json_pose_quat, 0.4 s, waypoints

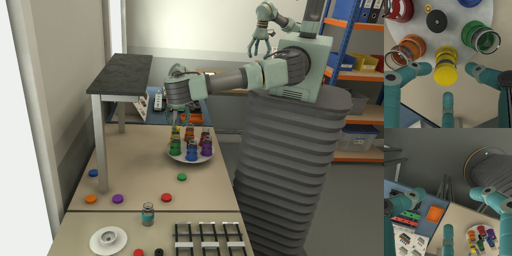R 294 -429 1221, 0 0 -100, -40 92 0, 73, tips 0 -44 146, 39 22 146, -38 22 146. L 485 149 966, 1 0 -100, -32 95 0, 55, tips 0 37 146, 31 -18 146, -30 -17 146. Base. Camera -57 1203 1539, 36 -82 -44, -90 -43 7
{"right": {"position": [0.294, -0.429, 1.221], "rotation": [0.000, 0.202, -0.979, -0.002], "gripper": 0.073, "thumb": [0.000, -0.044, 0.146], "index": [0.039, 0.022, 0.146], "middle": [-0.038, 0.022, 0.146]}, "left": {"position": [0.485, 0.149, 0.966], "rotation": [0.003, -0.163, 0.987, -0.001], "gripper": 0.055, "thumb": [0.000, 0.037, 0.146], "index": [0.031, -0.018, 0.146], "middle": [-0.030, -0.017, 0.146]}, "base": [0.000, 0.000, 0.000]}

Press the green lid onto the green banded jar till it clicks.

{"right": {"position": [0.294, -0.428, 1.222], "thumb": [0.000, -0.045, 0.146], "index": [0.040, 0.023, 0.146]}, "left": {"position": [0.439, 0.249, 0.974], "rotation": [-0.014, -0.163, 0.986, -0.014], "gripper": 0.064, "thumb": [0.000, 0.040, 0.146], "index": [0.035, -0.020, 0.146], "middle": [-0.035, -0.020, 0.146]}}
